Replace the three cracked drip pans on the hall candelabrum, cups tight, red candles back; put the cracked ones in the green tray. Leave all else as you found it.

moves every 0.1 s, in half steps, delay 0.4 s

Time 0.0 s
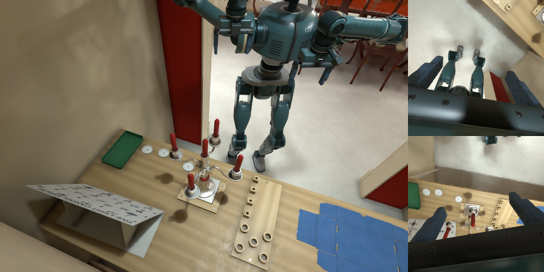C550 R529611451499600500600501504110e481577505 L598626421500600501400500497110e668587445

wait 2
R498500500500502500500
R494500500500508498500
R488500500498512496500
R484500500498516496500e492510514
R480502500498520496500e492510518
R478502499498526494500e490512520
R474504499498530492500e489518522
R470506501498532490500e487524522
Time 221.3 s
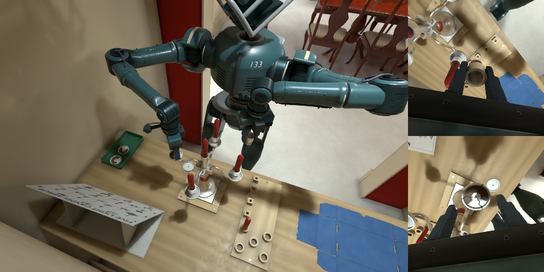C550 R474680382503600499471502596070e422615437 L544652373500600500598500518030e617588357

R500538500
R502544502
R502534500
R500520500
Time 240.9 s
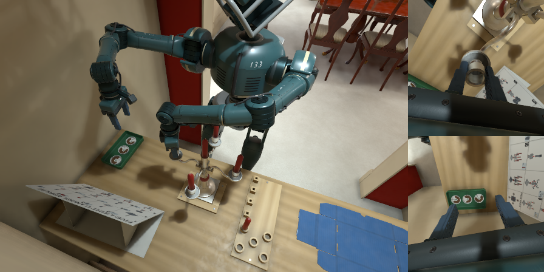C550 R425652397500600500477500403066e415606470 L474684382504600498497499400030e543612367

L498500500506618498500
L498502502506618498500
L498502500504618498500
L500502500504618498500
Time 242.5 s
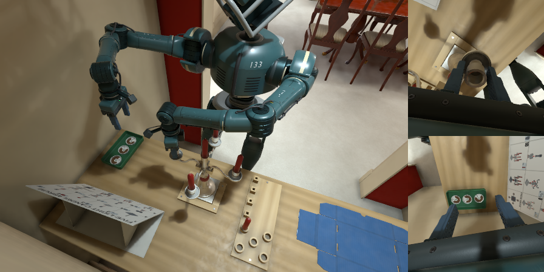C550 R425652397500600500477500403066e415606470 L474684382504600498493502600038e544618365

L500500500496380502500
L500500500496380502500
L500500500496382502500
L500500500496382502500e500488502
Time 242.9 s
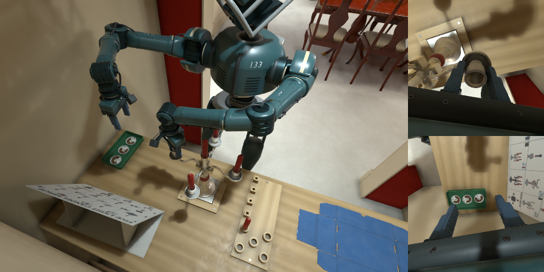C550 R425652397500600500477500403066e415606470 L474684382503600499422504563038e544617365

L500500500496380504500
L500500500494380504500
L500500500496380502500
L498500500496382502500
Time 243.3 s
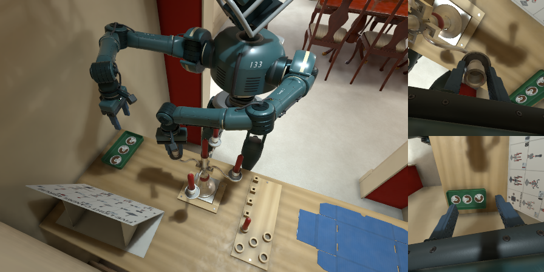C550 R425652397500600500477500403066e415606470 L474684382504600499402504482038e543615366

L500500500496382502500
L500500500496380502500
L502500500496380502500e498482504
L500500500494380502500
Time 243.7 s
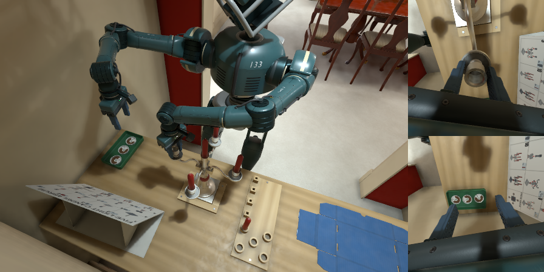C550 R425652397500600500477500403066e415606470 L474684382504600499450501413038e543613366

L500500500494380502500
L500500500496380504500
L500500500496382504500
L500498500496380502500
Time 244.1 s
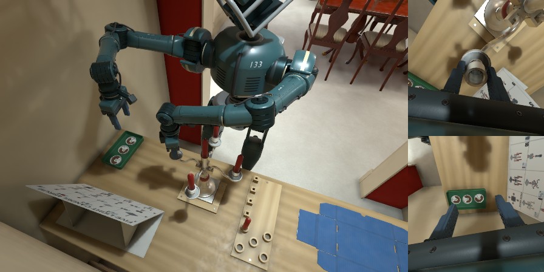C550 R425652397500600500477500403066e415606470 L474684382504600499533498406038e543610367

L500498500496380502500
L500500500496380502500
L500500500496382502500
L500500500496380502500
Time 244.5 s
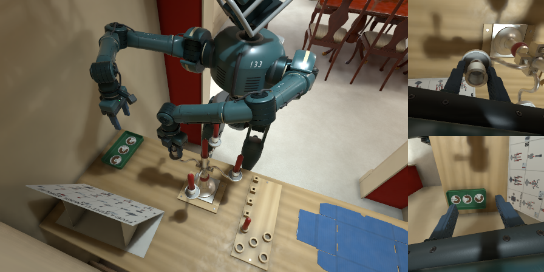C550 R425653397500600500477500403066e415606470 L474684382503600499593497464038e542608368

L500500500496388502483e494476514
L500500500496428500500
L500500500498472500500
hold
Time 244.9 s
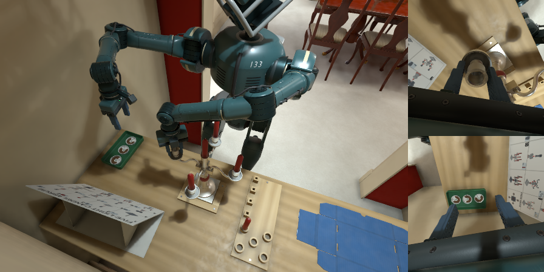C550 R425652397500600500477500403066e415606470 L474684382503600499588498548038e542605369

hold
hold
hold
L500500500502548500500
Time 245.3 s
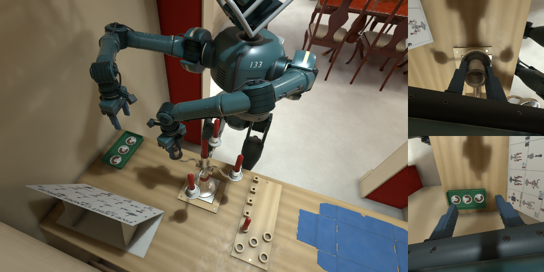C550 R425652397500600500477500403066e415606470 L474684382504600498559499581031e541602371

L498500500504596498500
L498500500504618498500
L498500500504620498500
L500500502504620498500
L500500500506620498500
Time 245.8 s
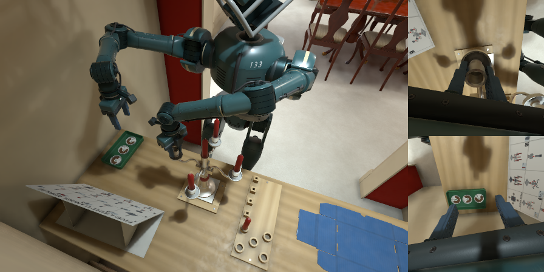C550 R425652397500600500477500403066e415606470 L474684382504600498582498557030e541604370

L498500500506620498500
L498500500504618498500
L498500500504620498500
L498498502504620498500
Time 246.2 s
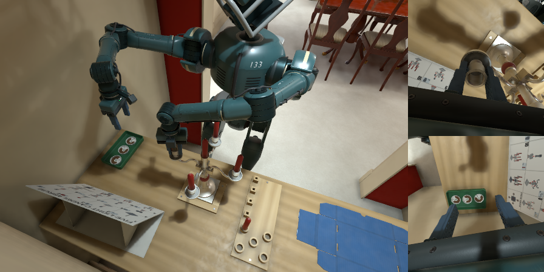C550 R425652397500600500477500403066e415606470 L474684382504600499596496474030e542607368

L498498500504620498500
L498498502504622498500
L498498500504620498500
L498500502504618496500
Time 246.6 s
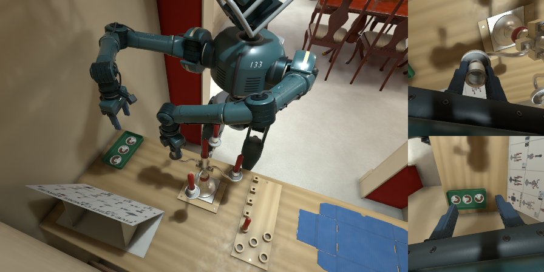C550 R425652397500600500477500403066e415606470 L474684382504600499544497410030e543611367

L498500500504618496500
L498498502504620498500
L498498500504622498500
L498498502504622498500
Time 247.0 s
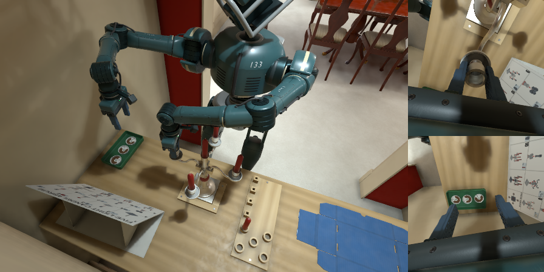C550 R425652397500600500477500403066e415606470 L474684382504600499460500409030e543614366

L498500502504620498500
L498500502504618498500
L498500502504618498500
L498500502504620498500
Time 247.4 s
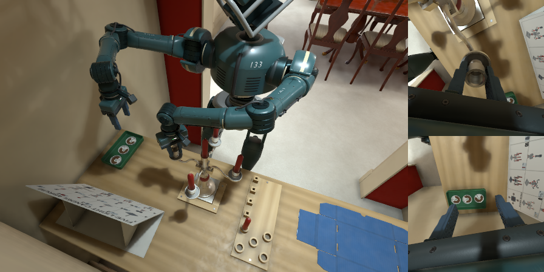C550 R425652397500600500477500403066e415606470 L474684382504600499404503472030e544616366

L498500500504620498500
L498500500504620498500
L500500500504620498500
L500500502504614498510
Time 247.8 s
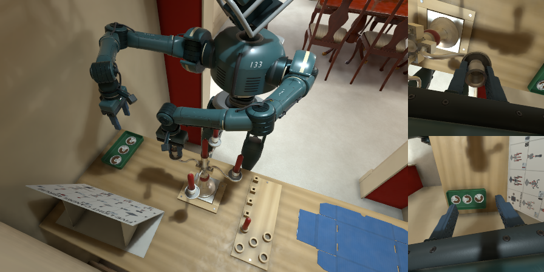C550 R425652397500600500477500403066e415606470 L474684382504600499416504554030e544617365

L500500502502574498508
L500500500500522498500
L500500500498458500500
L500500500496406502500
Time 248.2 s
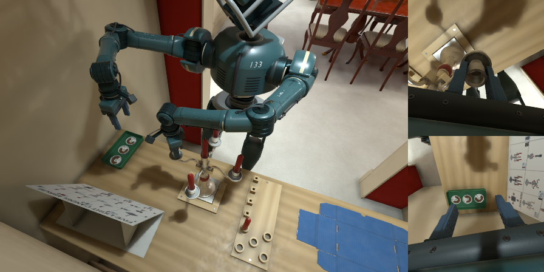C550 R425652397500600500477500403066e415606470 L474684382503600499485502599036e544619365

L500500500496384504500
L500500500496380504500e496486502
L500500500496380502500
L500500500496380502500
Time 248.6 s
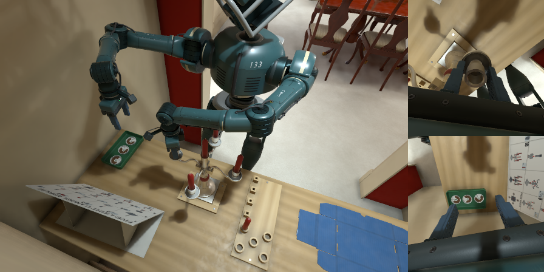C550 R425653397500600500477500403066e415606470 L474684382504600498466503594038e544618365

L500500500496380502500
L500500500496380502500
L500500500496380504500
L500500500494380504500
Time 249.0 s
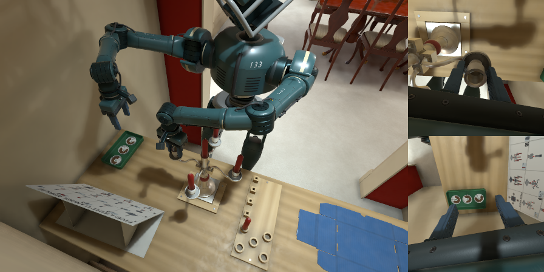C550 R425652397500600500477500403066e415606470 L474684382504600498406504535038e544616366

L500500500496382502500
L500500500496380502500
L500500500496380502500
L500500500496380502500
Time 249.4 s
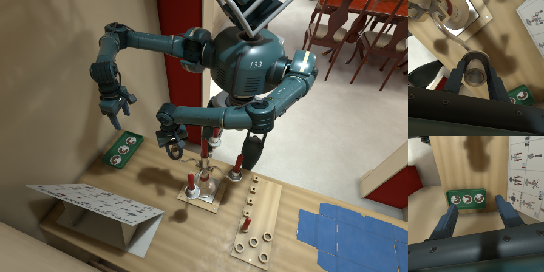C550 R425652397500600500477500403066e415606470 L474684382503600498413502452038e544615366

L500500500496380502500
L500500500494380502500
L500500500494380502500
L500500500496380504500e498480504
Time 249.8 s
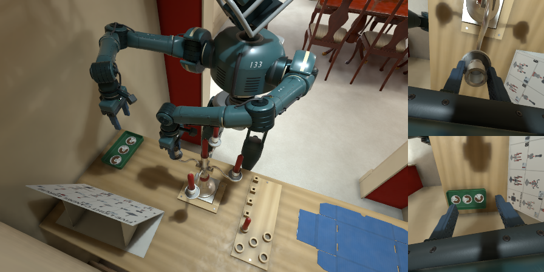C550 R425652397500600500477500403066e415606470 L474684382504600499480500402038e543613366

L500500500496380504500
L500498500496380502500
L500500500496380502500
L500500500494382502500
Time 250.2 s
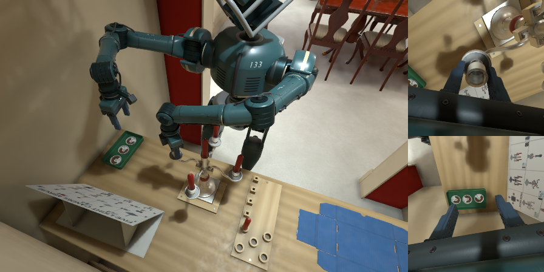C550 R425652397500600500477500403066e415606470 L474684382504600499562497421038e543611367

L500500500496380502500
L500500500496382502500
L500500498496380502500
L500500500496388502483
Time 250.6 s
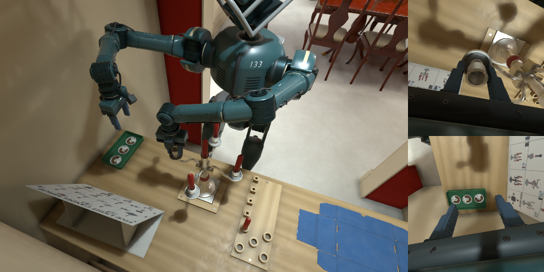C550 R425653397500600500477500403066e415606470 L474684382503600498600497496038e542607368

L500498500498428502500
L500498502498470500500
L500500502500494500500
hold
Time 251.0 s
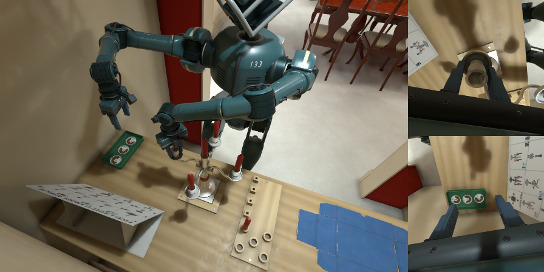C550 R425653397500600500477500403066e415606470 L474684382504600499569498572036e541604370

hold
hold
hold
L500500500502548500500
L500500500504596498500
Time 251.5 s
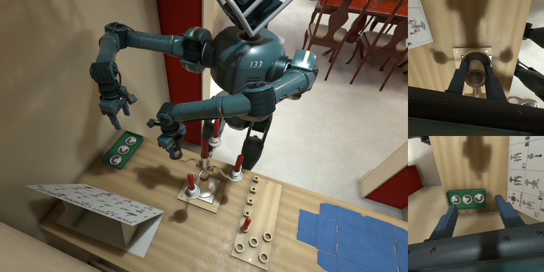C550 R425652397500600500477500403066e415606470 L474684382504600499559499581030e541603370

L500500500504618498500
L498500498504620498500
L498500500504620498500
L500500500504618498500
L500500500504620498500
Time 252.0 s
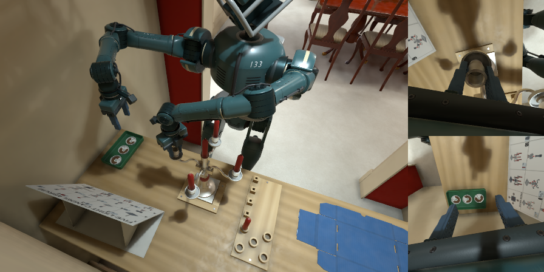C550 R425652397500600500477500403066e415606470 L474684382504600499588497548030e542606369

L498500500504620498500
L498500500504620498500
L498498500504620498500
L498498500504620498500
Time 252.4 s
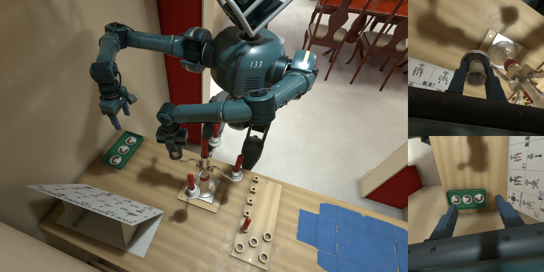C550 R425652397500600500477500403066e415606470 L474684382504600498593496464030e543609367

L498498502504620498500
L498500502504618496500
L498498502504620496500
L498498500504618498500
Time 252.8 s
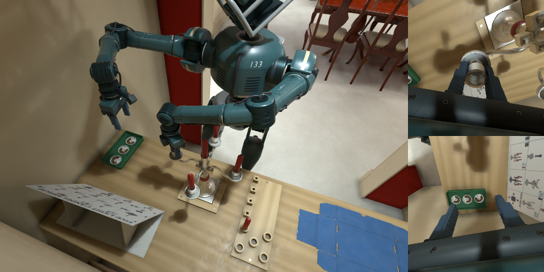C550 R425652397500600500477500403066e415606470 L474684382503600498533497406030e543612366

L498498500506620498500
L498500502504620498500
L498500502504622498500
L498500502504620498500
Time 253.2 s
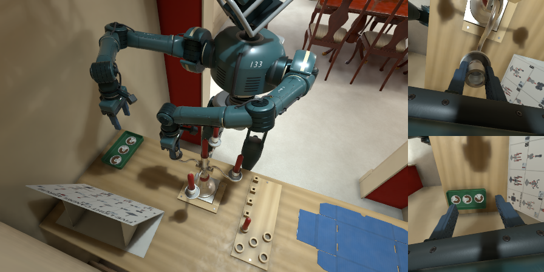C550 R425652397500600500477500403066e415606470 L474684382504600498450501413030e544614366

L498500500504620496500
L498500502504618496500
L498498502504620498500
L500498502504622498500
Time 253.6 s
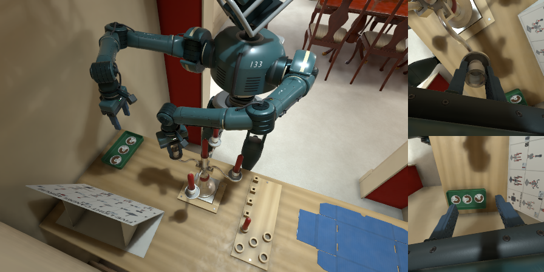C550 R425652397500600500477500403066e415606470 L474684382503600499402503483030e544616365

L500498500504622496500
L500500500504620496500
L500500500504612496510
L500500500502572498508
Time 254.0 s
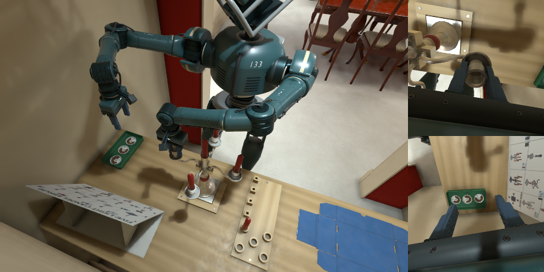C550 R425652397500600500477500403066e415606470 L474684382503600499422503563030e544618365

L500500500500524500500
L500500500498460500500
L500500500498410502500
L500500500496388502500
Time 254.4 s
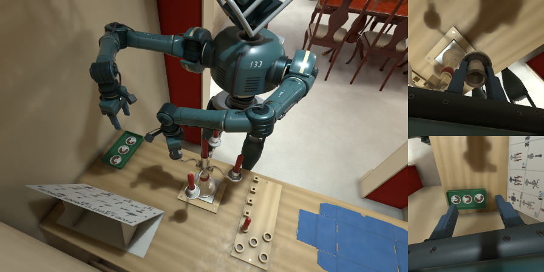C550 R425652397500600500477500403066e415606470 L474684382504600499493502600040e544619365

L500500500496386502500
L500500500496386502500e498490502
L500500500496386502500
L500500500496386502500
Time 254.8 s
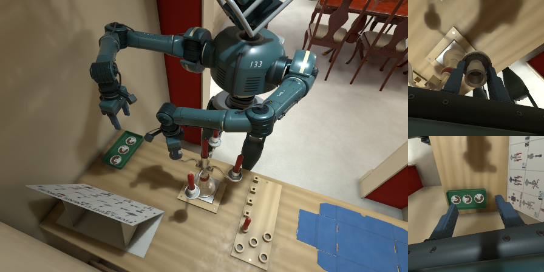C550 R425653397500600500477500403066e415606470 L474684382504600499458503591038e544618365

L500500500496388502500
L500500500496386504500
L500500500496386504500
L500500500496386502500
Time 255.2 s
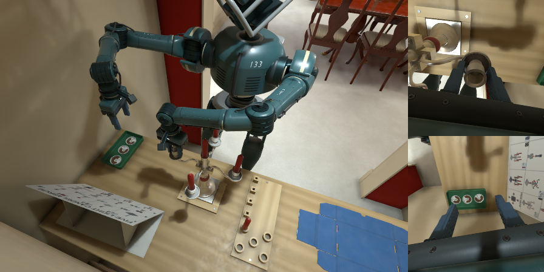C550 R425652397500600500477500403066e415606470 L474684382504600499405504531038e544617366

L500500500496386502500e496486504
L500500500496386502500
L500500500496386502500
L500500500496386502500
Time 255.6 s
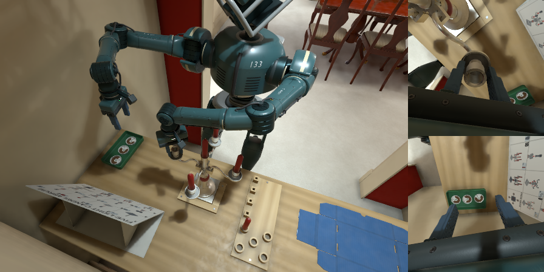C550 R425652397500600500477500403066e415606470 L474684382503600499413502451038e544616366

L500500500496388502500
L500500500496388502500
L500500500496386502500
L500500500496386502500
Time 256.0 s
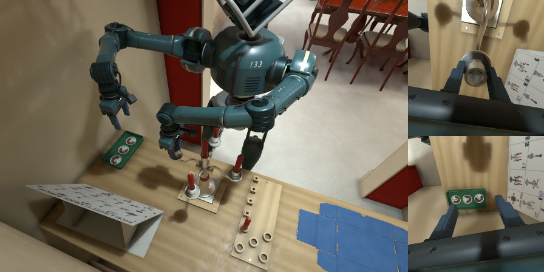C550 R425652397500600500477500403066e415606470 L474684382504600499477500403038e543613366

L500500500496392502483
L500498500496432502500
L500498500498472500500
hold
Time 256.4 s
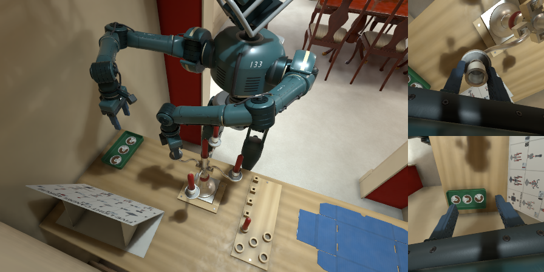C550 R425652397500600500477500403066e415606470 L474684382504600499556497417038e543611367

L500500502
hold
hold
hold
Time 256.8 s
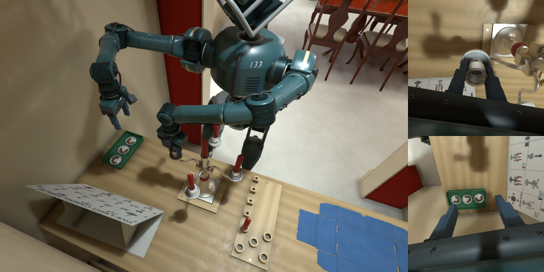C550 R425652397500600500477500403066e415606470 L474684382503600498584496446030e543610367

hold
L500500500502544500500
L500500500504590498500
L500500500504610498500
L500500498504610498500
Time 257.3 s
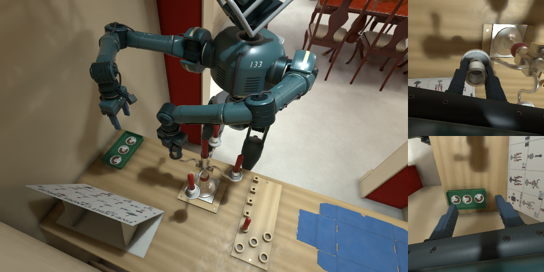C550 R425652397500600500477500403066e415606470 L474684382504600498584496446030e543610367

L500500500504610498500
L500500500504612498500
L500500500504612498500
L500500498504612498500
